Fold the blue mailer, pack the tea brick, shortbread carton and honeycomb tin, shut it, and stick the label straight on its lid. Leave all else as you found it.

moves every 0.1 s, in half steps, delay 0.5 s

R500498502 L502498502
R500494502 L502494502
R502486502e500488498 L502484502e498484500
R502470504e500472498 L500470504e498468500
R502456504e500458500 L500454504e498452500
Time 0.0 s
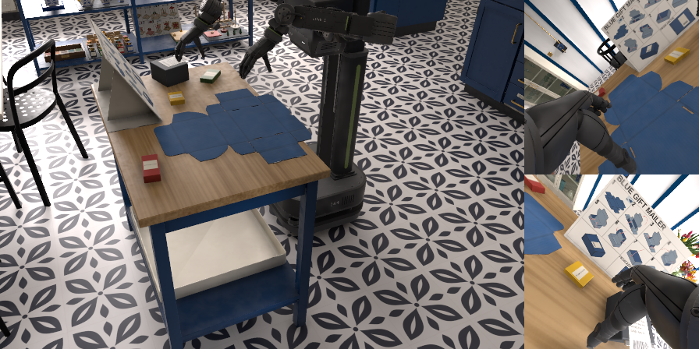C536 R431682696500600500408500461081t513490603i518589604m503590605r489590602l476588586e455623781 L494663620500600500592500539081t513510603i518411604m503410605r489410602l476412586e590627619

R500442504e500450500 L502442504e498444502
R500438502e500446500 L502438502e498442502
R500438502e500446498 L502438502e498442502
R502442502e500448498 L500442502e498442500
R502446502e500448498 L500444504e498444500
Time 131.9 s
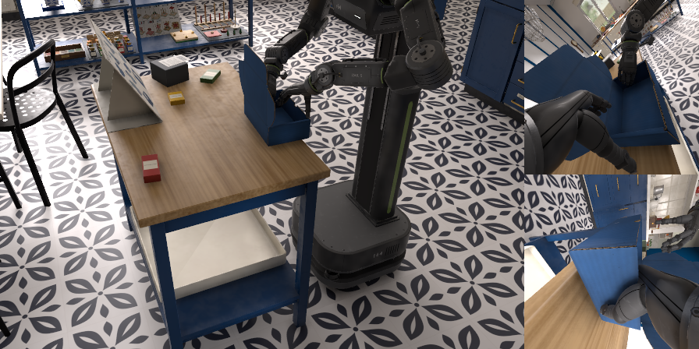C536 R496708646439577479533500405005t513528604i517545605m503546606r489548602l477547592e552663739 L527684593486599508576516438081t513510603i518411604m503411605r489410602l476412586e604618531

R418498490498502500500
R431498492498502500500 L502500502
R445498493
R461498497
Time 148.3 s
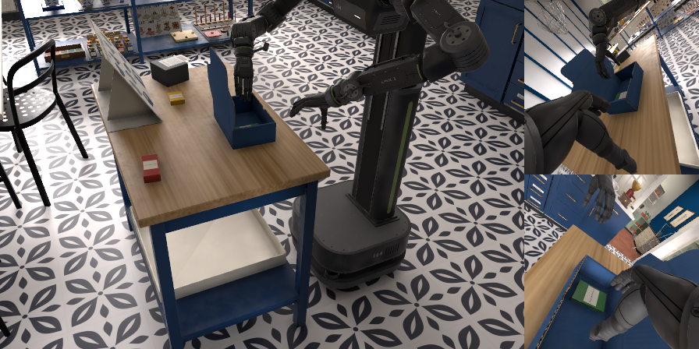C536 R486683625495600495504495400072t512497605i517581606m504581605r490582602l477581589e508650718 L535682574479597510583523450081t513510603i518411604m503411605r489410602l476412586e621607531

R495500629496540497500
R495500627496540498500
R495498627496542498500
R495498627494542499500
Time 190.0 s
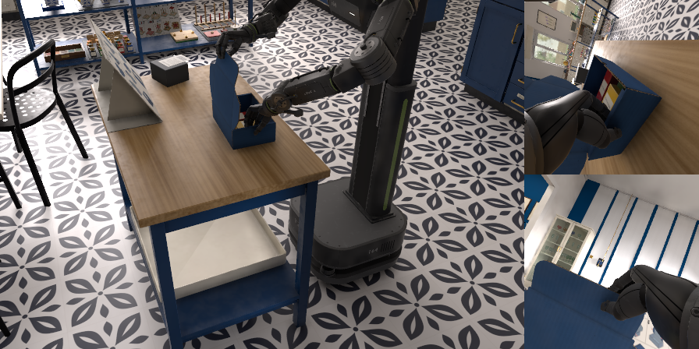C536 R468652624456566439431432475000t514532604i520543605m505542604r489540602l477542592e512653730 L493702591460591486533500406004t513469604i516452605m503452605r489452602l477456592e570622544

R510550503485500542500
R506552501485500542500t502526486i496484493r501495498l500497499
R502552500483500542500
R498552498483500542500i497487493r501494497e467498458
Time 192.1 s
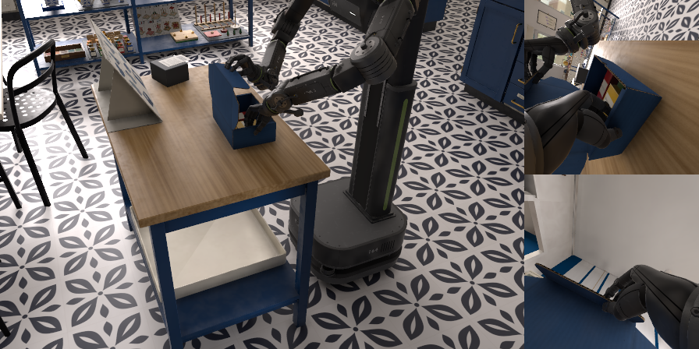C536 R474665625429501430499400499000t512533604i520542605m500546605r489546603l476544593e523662724 L493702592460591486534500406004t513469604i520452605m503452605r490452602l477457591e570622544

R502490500509500471500t500499500i501500500m499501500r500501500l500501500 Lt500501500i500499500m500499500r500499500l500499500
R502480500510500465500t500499500i502501500m499501500r500501500l500501500 Lt500501500i501499500m500499500r500498500l500498500
R502472502512500464500t500499500i502502500m499502500r500502500 Lt500501499i501498499m500498499r500498500l500497500
R500466500512500462500t500498499i501502499m499503499r500502500l501501499 Lt500502500i501498500m500498500r500497500l500497500
R496462500514500462500t500494500i500509500m500507499r500507499l500509499 L502486500t500503500i500497500m500496500r500496500l500496500
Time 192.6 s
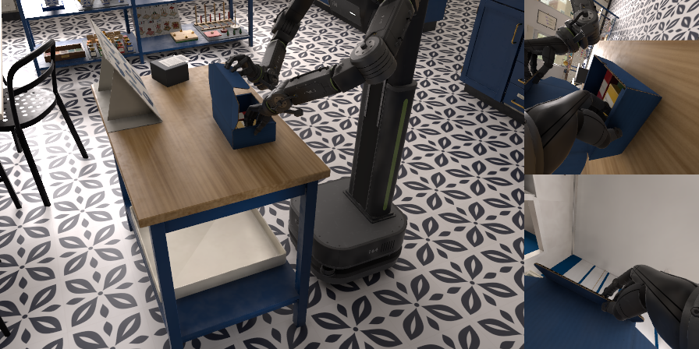C536 R474665626429502430498400499000t513532604i522542605m501546606r489546603l476544593e523662724 L493702592460591486534500406005t513469604i520452605m503452605r489452602l477457591e570622544

R494458499513500460500t500489500i497515499m501509499r500510499l500518499 L502446502t499509500i499491500m500491500r500491500l499488501
R500456500512500464500t500497500i494509499m502502500r500503499l500510499 L504416500504498500500t499513500i499487500m500487500r500490500l499485501
R517452506509498471500t500495500i495507499m502504500r500505500l501507499 L507422493514488498500i498489500r500490500l501487501
R534452512507498477500t500492500i496507500m502508500r501508500l500506500 L510446487524478497500i498493500r500493500l501489500
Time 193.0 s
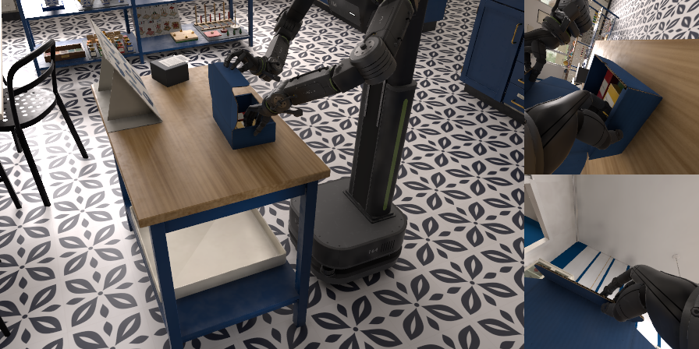C536 R473662625431520431479403492004t513530604i524545606m500548606r488548603l476546593e525662729 L493702591460591486534500406009t514472604i521450605m503450605r489450602l477455591e570622544

R544454515506500481500t500491500i498508501m502510500r501510500l500508500 L512468482532472496500
R541460521504500481500 L514476480536470498500t500501501i499499500m500499500
R523480542493504477500 L514480480536468498500i499500500
R503498562485506472500 L514480480536468498500
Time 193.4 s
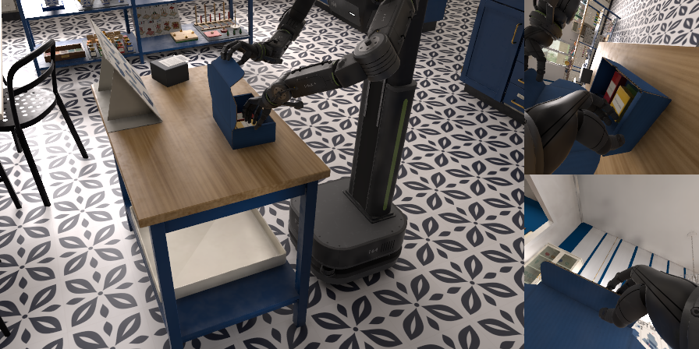C536 R473656625437541433458411485020t513523604i521557604m501555605r488555602l477559592e529663731 L493693591460591487535501406029t513481604i520440605m503440605r489441602l476442592e572619542

R489512578476508469500e526482561 L514480480536468496500
R484516583474510467500 L514480480536468496500
R482518585474510465500 L514480480536468496500
R482518583474510465500 L516480480536468498500
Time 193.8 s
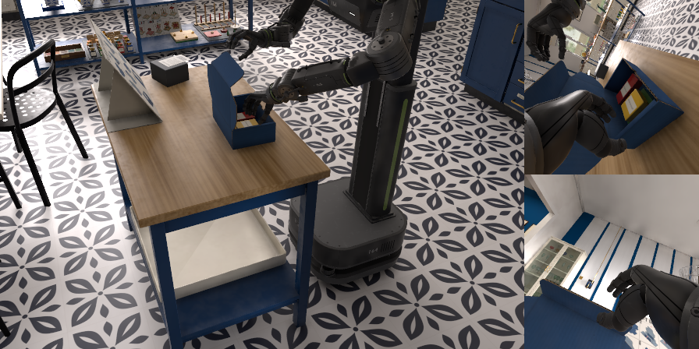C536 R479649628443550435447417483036t512515604i518564605m503564605r489565602l477567592e528662734 L495688588463593497549517414038t512486604i518435605m503436605r489435602l477434592e579617539

R482518583474510465500 L516480480536470498500
R482518583474510467500e529464559 L516480480536470498500
R477522579474512467500e525462553 L514480478536468498500
R468528572474512467500 L512482478536468498500
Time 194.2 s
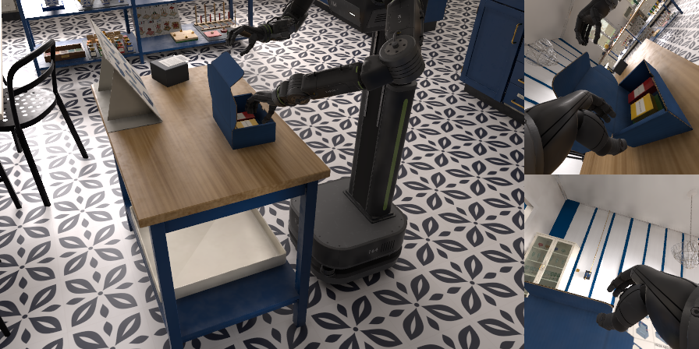C536 R478651640450551430432427495037t512515604i518565605m503564605r489565602l477567592e532659744 L497684585465593510564532431038t512486605i518435605m503435605r489435602l477434592e587618538

R457536558474512465500 L512482478536468498500
R446542539474512465500 L512482478536470498500
R438548520474510465500 L507482477536468498500
R434548504474510467500 L505482475536468496500
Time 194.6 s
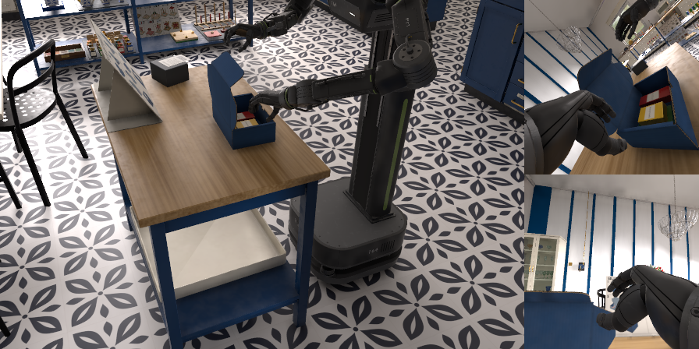C536 R475654654457550425418443509037t512515604i518565605m503564605r489565602l477567592e537653755 L499681582463590523576544452038t512486605i518435605m503435605r489435602l477434592e596621538

R433548496474510467500e468520466 L499484476536468496500
R435548492474512465500e463518464 L495486476536468498500
R434550490474510465500 L491488477536470498500
R441544491478510468500 L487490477536468498500
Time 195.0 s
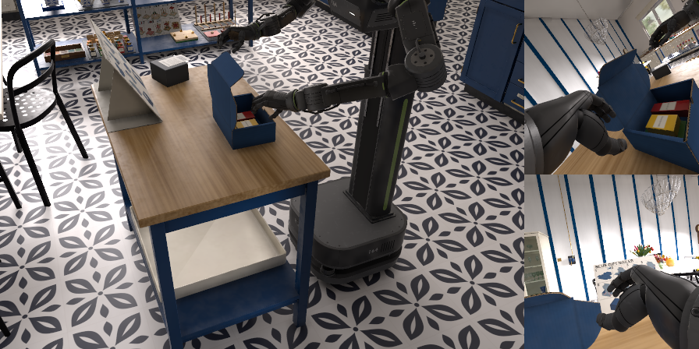C536 R467660663462547420410463522037t512515604i518565605m503564605r489565602l477567592e539649760 L501678578459584535583550477038t512486605i518435605m503435605r489435602l477434592e603625539

R461528495485506480500 L483494480536468498500
L482496482536468498500
R496502500 L480498484536468498500
L480498484536468496500e491520511
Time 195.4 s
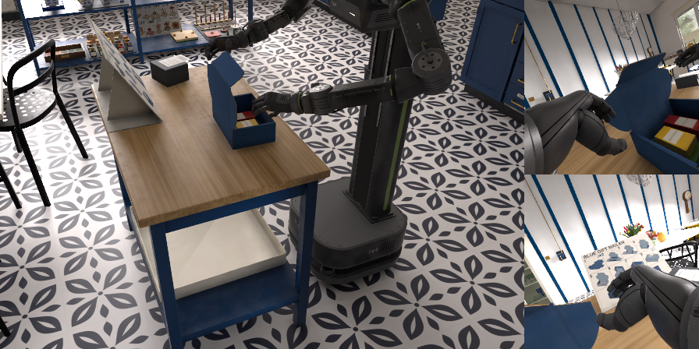C536 R456668662466541415406486531037t512515604i518565605m503564605r489565602l477567592e535652755 L500675574454577544586550503038t512486605i518435605m503435605r489435602l477434592e608628541

L478500486536468496500e487514506
L476500487536468498500e482510504
L476500487536468498500e483512506
L476500487536468498500e483512506
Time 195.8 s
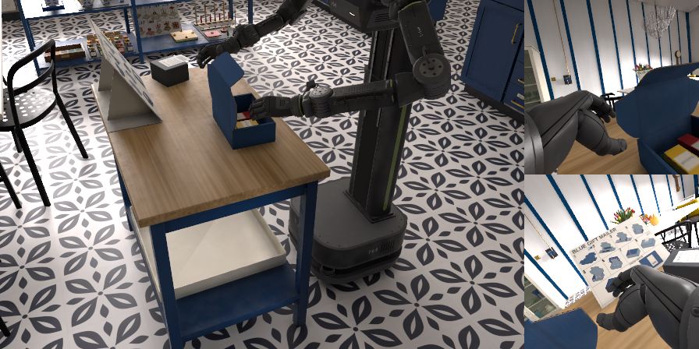C536 R449673661468537413406500535037t512515604i518565605m503564605r489565602l477567592e531654750 L497674571446568550584545530038t512486605i518435605m503435605r489435602l477434592e610632544

L478500488536470498500e478508503
L478500488536470496500e478506501
L478500486536468496500e478508503
L476500487536468496500
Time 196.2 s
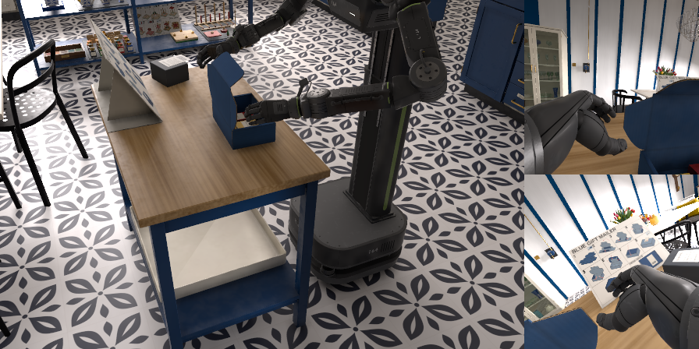C536 R449673660468538413406500535037t512515604i518565605m503564605r489565602l477567592e531654750 L493673568438558553577534553038t512486605i518435605m503435605r489435602l477434592e609635545

L476502489536468496500
L481500490532472496500
L487500493520480498500
L496500497510490499500
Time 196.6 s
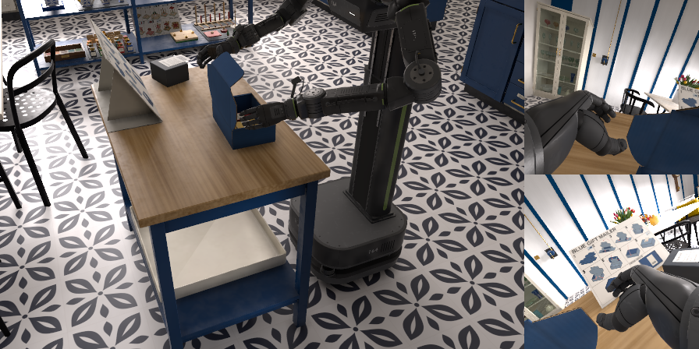C536 R449673660468538413406500535037t512515604i518565605m503564605r489565602l477567592e531654750 L488673566429547552566519572038t512486605i518435605m503435605r489435602l477434592e606637546

hold
hold
L502498502
hold
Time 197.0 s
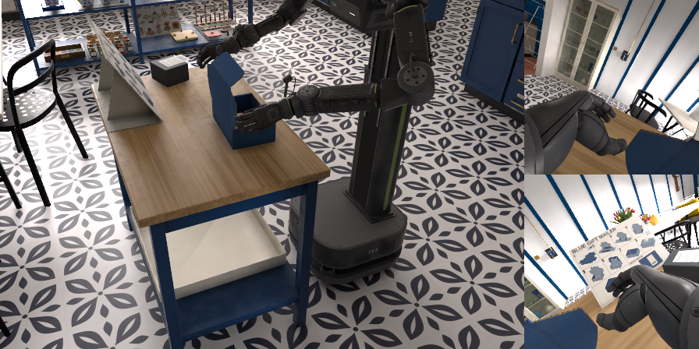C536 R449673660468538413406500535037t512515604i518565605m503564605r489565602l477567592e531654750 L484673563421539548553502585038t512486605i518435605m503435605r489435602l477434592e602639547

hold
L502496504
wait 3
R507500475 L493498525
R514500448500498500500 L482498549500498500500
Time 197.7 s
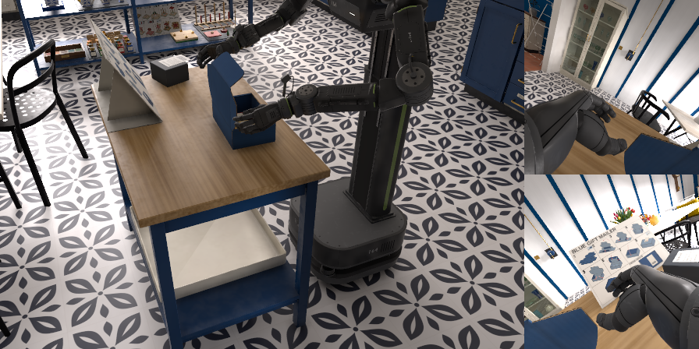C536 R449673660468538413406500535037t512515604i518565605m503564605r489565602l477567592e531654750 L484673563420538547551500586038t512486605i518435605m503435605r489435602l477434592e601640547

R519500427 L474498568500496500500
R519498427500496500500e486524449 L474498570
R516498448 L482498553
R509496473
hold
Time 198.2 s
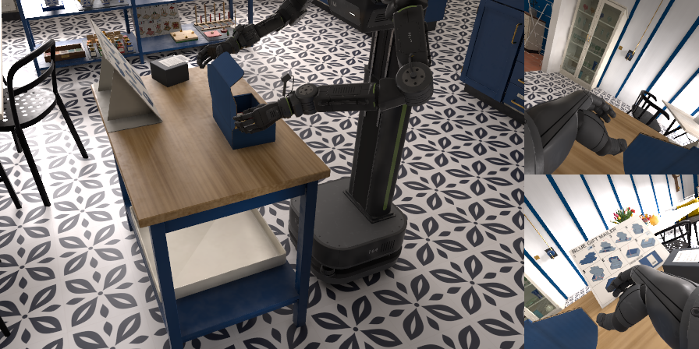C536 R449673660468538413406500535037t512515604i518565605m503564605r489565602l477567592e531655749 L484673564420538547551500586038t512486605i518435605m503435605r489435602l477434592e601640547

Rt500503500i500497500m500498500r500497500l500496500 Lt500496500i500503500m500503500r500503500l500502500
Rt500505500i500495500m500496500r500495500l500494500 Lt500494500i500505500m500505500r500505500l500505500
Rm500496500r500495500 Li500505500r500505500
Rt500504500i500495500m500496500r500495500l500495500 Lt500494500i500505500m500505500r500505500l500505500
